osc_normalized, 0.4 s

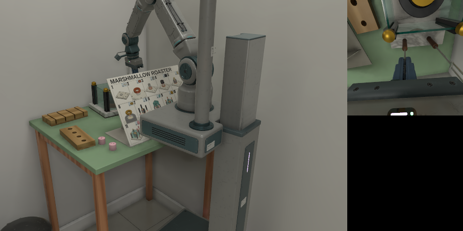R 559 -156 162, -3 -14 -99, 97 -23 1, 3. Base. Camera -640 1029 617, 57 -73 -37, -78 -62 2

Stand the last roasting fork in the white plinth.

[-0.002, -0.001, -0.004, 0.000, 0.000, 0.000, 0.71, 0.000, 0.000, 0.000]
